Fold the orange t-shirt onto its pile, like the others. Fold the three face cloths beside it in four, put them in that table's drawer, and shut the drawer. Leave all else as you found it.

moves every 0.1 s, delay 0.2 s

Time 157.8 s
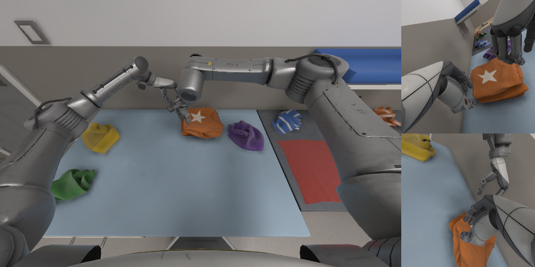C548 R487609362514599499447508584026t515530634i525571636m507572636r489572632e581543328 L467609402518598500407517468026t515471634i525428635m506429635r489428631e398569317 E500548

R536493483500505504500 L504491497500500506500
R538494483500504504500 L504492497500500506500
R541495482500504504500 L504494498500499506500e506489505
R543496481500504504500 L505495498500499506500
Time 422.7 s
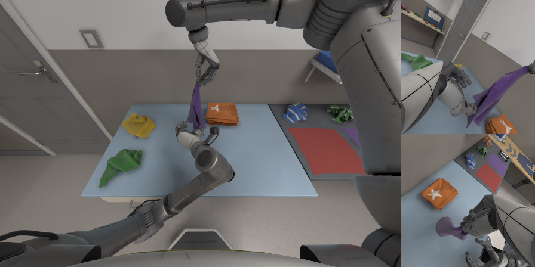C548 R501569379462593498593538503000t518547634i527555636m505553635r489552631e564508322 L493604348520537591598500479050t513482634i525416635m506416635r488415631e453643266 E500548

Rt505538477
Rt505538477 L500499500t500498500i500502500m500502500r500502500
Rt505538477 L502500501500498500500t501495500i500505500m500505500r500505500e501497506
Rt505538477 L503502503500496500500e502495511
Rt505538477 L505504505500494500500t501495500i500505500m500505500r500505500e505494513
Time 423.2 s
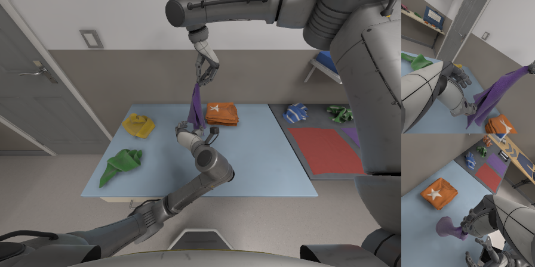C548 R501569379462593498593538503000t518547634i527555636m505553635r489552631e564508322 L493604348520537591598500479049t513482634i525416635m506416635r488416631e453643266 E500548

Rt505538477 L506505507500493500500t500496500i500502500m500501500e508493514
Rt505538477 L506506508499492500500t501483496i499509498m500505498e510492514
Rt505538477 L506505507499492500500t500499500i500501500m500502500r500501500e509492514
Rt505538477 L505504505500494500500t500491498i500505499m500504499e506493513
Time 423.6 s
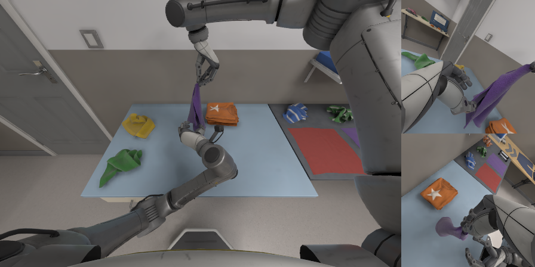C548 R501569379462593498593538503000t518547634i527555636m505553635r489552631e564508322 L495607351511537592599500488037t514475634i525422635m506422635r488422631e456640272 E500548

Rt505538477 L503502503500496500500t499508502i500497501m500499501e503494511
Rt505538477 L501500501
Rt505538477 L500499500i500497501
Rt505538477
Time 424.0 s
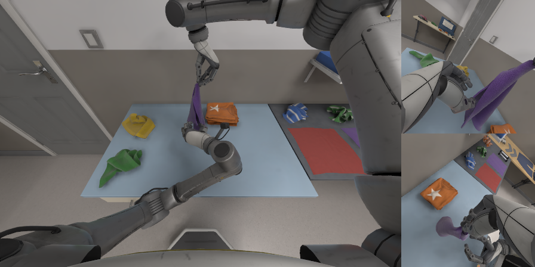C548 R501569379462593498593538503000t518547634i527555636m505553635r489552631e564507322 L497608353503538593600500497029t515470634i525426635m506425635r488422631e458637276 E500548

Rt505538477
Rt505538477
Rt505538477
Rt505538477
Rt505538477
Rt505538477 Lt501497500i500502500m500502500r500501500
Rt505538477 L498501500t501494500i500505500m500505500r500504500e494499503
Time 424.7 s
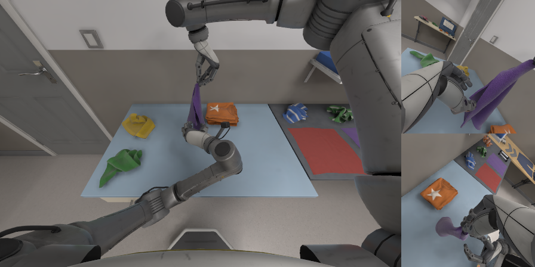C548 R501569379462593498593538503000t518547634i527555636m505553635r489552631e564508322 L497608354503538592600500497035t514475634i525424635m506423635r488422631e458638276 E500548

Rt505538477 L495502501501501500500t501494500i500505500e490499504
Rt505538477 L493503502501502500500i500505500m500505500r500504500e490502500
Rt505538477 L493504503500502500500t500495499m500501500r500504500e493504495
Rt505538477 L496504503500502500500t501486496i499508498m500503499e496503496
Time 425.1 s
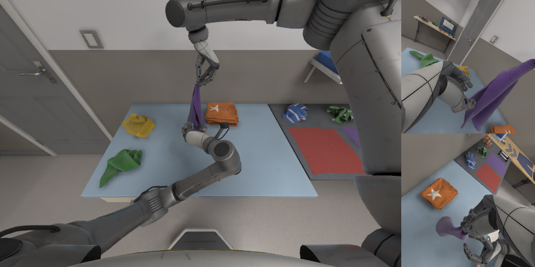C548 R501569379462593498593538503000t518547634i527555636m505553635r489552631e564508322 L496609354504538593600500496026t515470634i525428636m506427635r488426631e456637277 E500548

Rt505538477 L498503504t500498500i500502500m500501500
Rt505538477 L499503506t499504501i500499500
Rt505538477 L500503507
Rt505538477 L500503507
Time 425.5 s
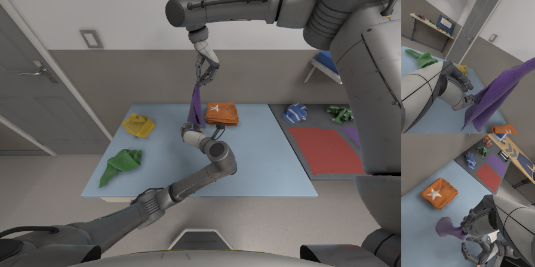C548 R501569379462593498593538503000t518547634i527555636m505553635r489552632e564508322 L494611356506537593600500493014t517462633i524433635m506430635r488429631e453639276 E500548

Rt505538477 L500502507t500501500e504500498
Rt505538477 L500501506e504501498
Rt505538477 L500501504e502500500
Rt505538477 L500500502
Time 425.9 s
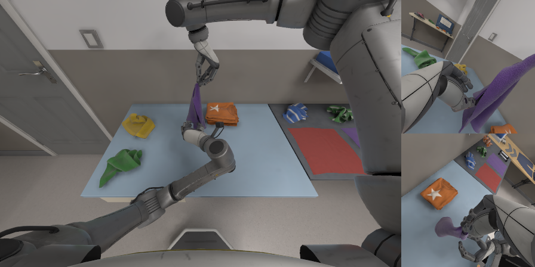C548 R501569379462593498593538503000t518547634i527555636m505553635r489552631e564508322 L494613360506537593600500494022t515468634i524431635m506430635r488429631e454639275 E500548

Rt505538477
Rt505538477
Rt505538477
Rt505538477
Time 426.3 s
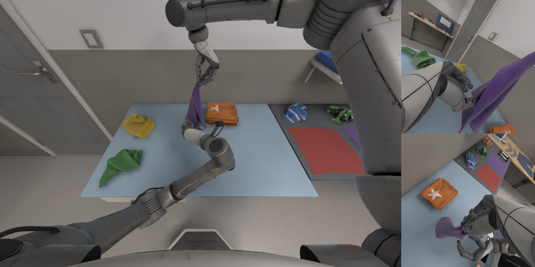C548 R501569379462593498593538503000t518547634i527555636m505553635r489552631e564507322 L494613361506537593600500494022t515468634i524430635m506430635r488429631e454638275 E500548

Rt505538477
Rt505538477
Rt505538477 L501499499
Rt505538477
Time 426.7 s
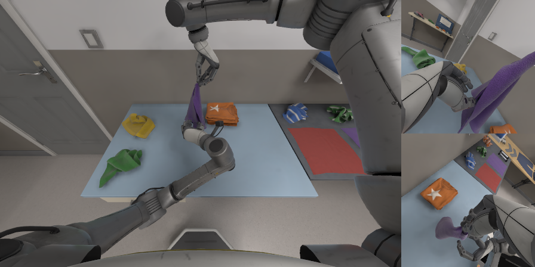C548 R501569379462593498593538503000t518547634i527555636m505553635r489552631e564508322 L494613361506537593600500494022t515468634i524430635m506430635r488429631e454638275 E500548

Rt505538477
Rt505538477
Rt505538477
Rt505538477
Rt505538477 L500499497
Rt505538477 L500498495
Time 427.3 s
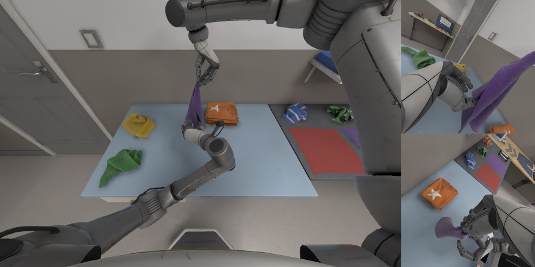C548 R501569379462593498593538503000t518547634i527555636m505553635r489552632e564508322 L495613361506537593600500494022t515468634i524430635m506430635r488429631e455638275 E500548

Rt505538477 L501497493
Rt505538477 L502496491e497499503
Rt505538477 L502496489e496498504
Rt505538477 L501496489
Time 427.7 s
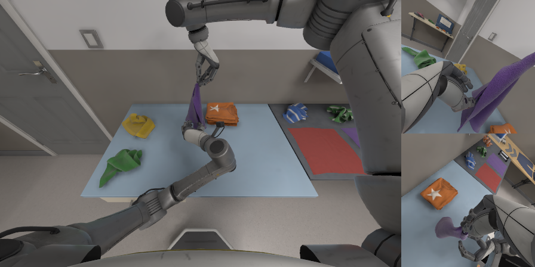C548 R501569379462593498593538503000t518547634i527555636m505553635r489552631e564508322 L495612359506537593600500493022t515468634i524430635m506430635r488429631e455639275 E500548

Rt505538477 L502496491500501500500
Rt505538477 L502497493
Rt505538477 L501498495
Rt505538477 L500499497
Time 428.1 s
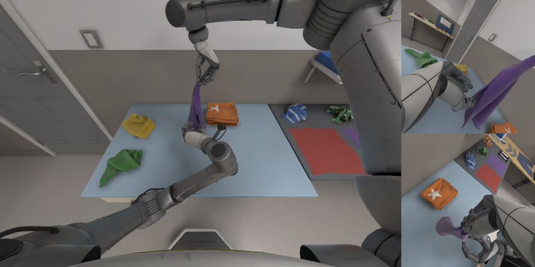C548 R501569379462593498593538503000t518547634i527555636m505553635r489552631e564508322 L496611355507537592600500493022t515468634i524430635m506430635r488429631e454639275 E500548

Rt505538477
Rt505538477
Rt505538477
Rt505538477
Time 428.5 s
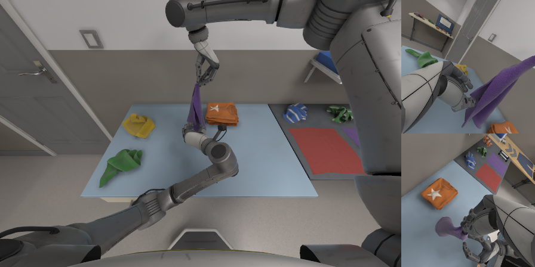C548 R501569379462593498593538503000t518547634i527555636m505553635r489552631e564508322 L496611354507537592600500493022t515468634i524430635m506430635r488429631e454639274 E500548

Rt505538477
Rt505538477
Rt505538477
Rt505538477
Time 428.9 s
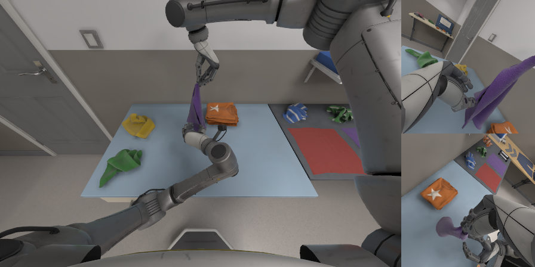C548 R501569379462593498593538503000t518547634i527555636m505553635r489552631e564508322 L496611354507537592600500493022t515468634i524430635m506430635r488429631e454639274 E500548

Rt505538477
Rt505538477
Rt505538477
Rt505538477
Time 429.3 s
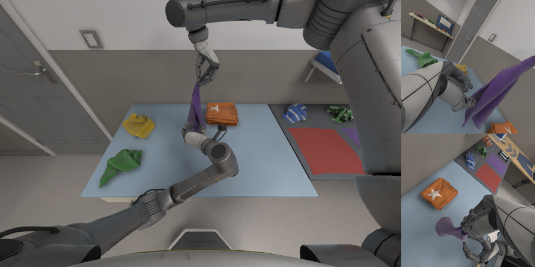C548 R501569379462593498593538503000t518547634i527555636m505553635r489552631e564508322 L496611354507537593600500493022t515468634i524430635m506430635r488429631e454639274 E500548

Rt505538477
Rt505538477
Rt505538477
Rt505538477
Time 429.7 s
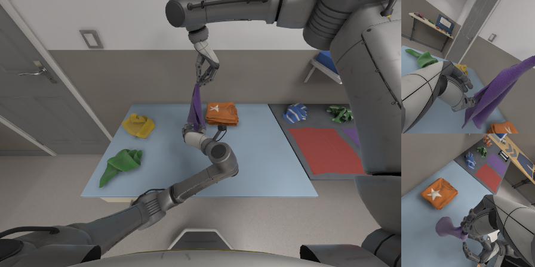C548 R501569379462593498593538503000t518547634i527555636m505553635r489552631e564508322 L496611354507537593600500493022t515468634i524430635m506430635r488429631e454639274 E500548

Rt505538477
Rt505538477
Rt505538477
Rt505538477
Rt505538477
Rt505538477 L501499500e499498505
Rt505538477 L503500500e499496508
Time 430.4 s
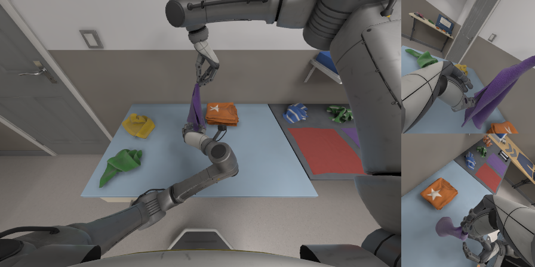C548 R501569379462593498593538503000t518547634i527555636m505553635r489552631e564508322 L496611354507537593600500493022t515468634i524430635m506430635r488429631e454639274 E500548

Rt505538477 L505501502e500496508
Rt505538477 L505501503
Rt505538477 L503501504
Rt505538477 L501501505
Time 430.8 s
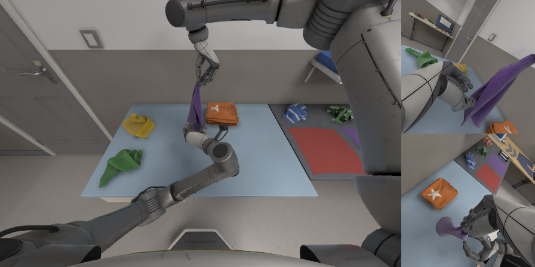C548 R501569379462593498593538503000t518547634i527555636m505553635r489552632e564508322 L498612356507537593600500493022t515468634i524430635m506430635r488429631e454638277 E500548

Rt505538477 L500502506
Rt505538477 L500502506
Rt505538477 L500501506
Rt505538477 L500501507
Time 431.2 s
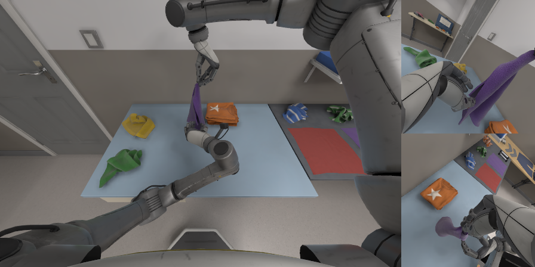C548 R501569379462593498593538503000t518547634i527555636m505553635r489552632e564508322 L498613358507537593600500493022t515468634i524430635m506430635r488429631e455637278 E500548

Rt505538477 L499501506
Rt505538477 L499500505
Rt505538477
Rt505538477 L500499500
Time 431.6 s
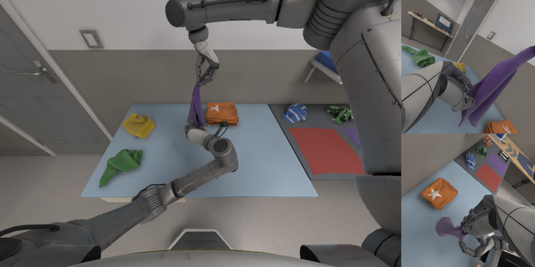C548 R501569379462593498593538503000t518547634i527555636m505553635r489552632e564508322 L498613361507537592600500493022t515468634i524430635m506430635r488429631e455637278 E500548

Rt505538477
Rt505538477
Rt505538477
Rt505538477
Rt505538477
Rt505538477
Rt505538477 Lt500499500m500501500
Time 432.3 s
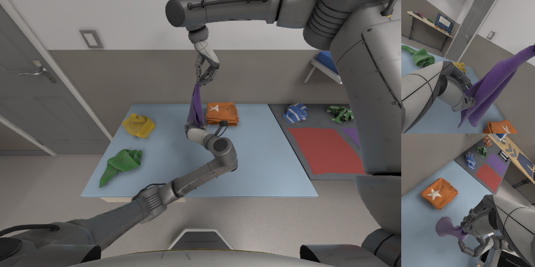C548 R501569379462593498593538503000t518547634i527555636m505553635r489552632e564508322 L498613362507537592600500493022t515468634i524430635m506430635r488429631e455637279 E500548

Rt505538477 Lt501496500i500504500m500504500r500504500
Rt505538477 L499499499t501495500m500505500
Rt505538477 Li500504500m500505500r500504500
Rt505538477 L498499499t501496500i500505500m500505500r500504500
Rt505538477 Lt501496500m500505500r500504500
Rt505538477 L498499499i500505500m500505500r500504500
